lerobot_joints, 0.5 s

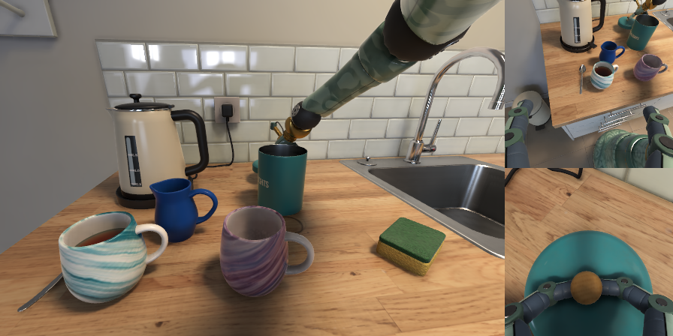R joints 74 92 -108 67 132 -21 56, 316 -602 61, 59 -17 -78, -29 -96 -1, 11, tips 0 -13 84, 0 9 85. L joints 48 36 -15 133 -91 91 -91, 324 58 302, 25 -76 -60, -95 -30 -1, 83, tips 0 50 96, 0 -49 97. Torso joints 484. Camera 77 -82 243, 47 -82 -34, -87 -50 0
{"right_j1.pos": 73.7, "right_j2.pos": 92.4, "right_j3.pos": -108.3, "right_j4.pos": 67.0, "right_j5.pos": 131.8, "right_j6.pos": -21.2, "right_j7.pos": 55.9, "right_grip.pos": 14, "right_thumb_x.pos": 0.0, "right_thumb_y.pos": -13.0, "right_thumb_z.pos": 84.1, "right_index_x.pos": 0.0, "right_index_y.pos": 9.3, "right_index_z.pos": 84.7, "left_j1.pos": 48.2, "left_j2.pos": 35.9, "left_j3.pos": -15.1, "left_j4.pos": 132.6, "left_j5.pos": -91.4, "left_j6.pos": 91.4, "left_j7.pos": -90.7, "left_grip.pos": 100, "left_thumb_x.pos": 0.0, "left_thumb_y.pos": 49.7, "left_thumb_z.pos": 96.4, "left_index_x.pos": 0.0, "left_index_y.pos": -49.4, "left_index_z.pos": 96.7, "t1.pos": 483.6}

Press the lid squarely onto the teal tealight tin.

{"right_j1.pos": 79.4, "right_j2.pos": 106.8, "right_j3.pos": -89.5, "right_j4.pos": 87.1, "right_j5.pos": 93.6, "right_j6.pos": -39.2, "right_j7.pos": 91.1, "right_grip.pos": 0, "right_thumb_x.pos": 0.0, "right_thumb_y.pos": -6.0, "right_thumb_z.pos": 80.1, "right_index_x.pos": 0.0, "right_index_y.pos": -1.7, "right_index_z.pos": 77.7, "left_j1.pos": 48.3, "left_j2.pos": 35.9, "left_j3.pos": -15.2, "left_j4.pos": 132.5, "left_j5.pos": -91.4, "left_j6.pos": 91.4, "left_j7.pos": -90.8, "left_grip.pos": 100, "left_thumb_x.pos": 0.0, "left_thumb_y.pos": 49.7, "left_thumb_z.pos": 96.4, "left_index_x.pos": 0.0, "left_index_y.pos": -49.4, "left_index_z.pos": 96.7, "t1.pos": 483.4}
